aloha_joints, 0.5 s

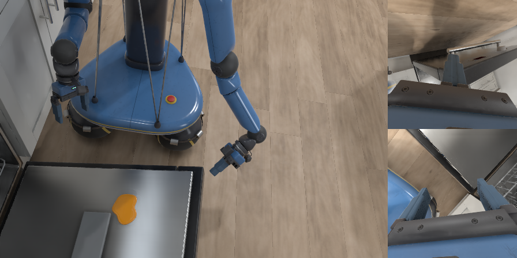R joints -10 -24 135 0 -91 135, 346 -170 456, 34 6 -94, 78 -58 24, 94. L joints 60 13 35 56 -80 -165, 374 358 232, 58 -63 -52, 81 38 44, 0. Torso joints 271. Camera 1026 179 1491, -55 5 -83, -10 99 13
[1.042, 0.221, 0.615, 0.973, -1.403, -2.879, 0.00, -0.171, -0.427, 2.356, -0.001, -1.580, 2.356, 1.00, 0.271]

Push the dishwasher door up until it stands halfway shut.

[1.043, 0.183, 0.705, 0.965, -1.432, -2.836, 0.00, -0.172, -0.422, 2.374, -0.002, -1.603, 2.356, 1.00, 0.239]
